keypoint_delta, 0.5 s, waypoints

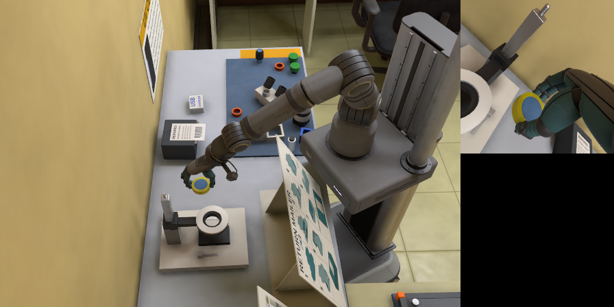R -114 1057 781, 0 100 1, -100 0 4, 45, tips 14 8 105, 18 66 105, 3 65 105. Base. Camera 1225, -2 76 64, 100 3 0

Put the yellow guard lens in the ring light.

R533516415483501504513501496t499518498i500490498m500493498 B500500500
